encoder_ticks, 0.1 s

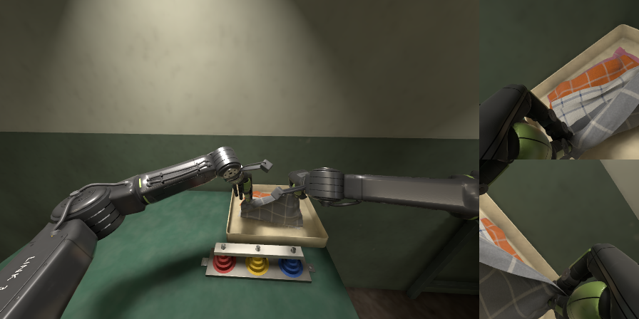R joints 115 43 -113 113 -132 65 -107, 568 -175 955, 32 -17 -93, 94 14 30, 0, tips 16 47 123, 23 52 126, 8 51 126, -12 47 122, -27 49 109. L joints 90 20 -79 87 62 -73 62, 574 -10 932, -3 -16 -99, -99 17 0, 0, tips 15 -41 125, 22 -51 126, 8 -51 125, -12 -47 122, -27 -49 110. Torso joints 308. Base. Camera 115 3 1308, 90 4 -44, 4 -100 0
3361,2539,761,3332,542,2790,829,0,16,47,123,23,52,126,8,51,126,-12,47,122,-27,49,109,3073,2278,1145,3038,2759,1212,2752,0,15,-41,125,22,-51,126,8,-51,125,-12,-47,122,-27,-49,110,308,0,0,2048

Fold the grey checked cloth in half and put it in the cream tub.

3353,2550,756,3370,524,2811,856,0,20,82,101,18,27,114,5,39,119,-13,47,122,-27,49,109,3059,2293,1139,3084,2742,1207,2782,0,20,-81,100,18,-25,113,5,-38,119,-12,-48,122,-27,-49,110,307,0,0,2048
